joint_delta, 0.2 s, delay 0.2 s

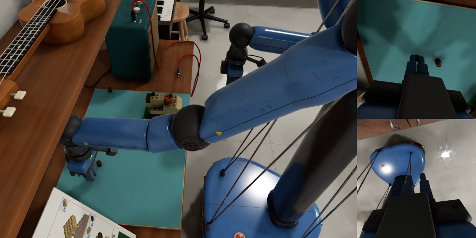R joints 0 -41 138 0 -97 0, 191 -215 807, 1 0 -100, 0 -100 0, 18. L joints -7 36 44 0 -80 4, 627 150 741, 0 0 -100, -6 -100 -1, 8. Torso joints 662. Base. Camera 331 558 1510, 4 -65 -76, -100 -8 1

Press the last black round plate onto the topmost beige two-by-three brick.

R501500500500500499500 L437424701502373388492 B500500500
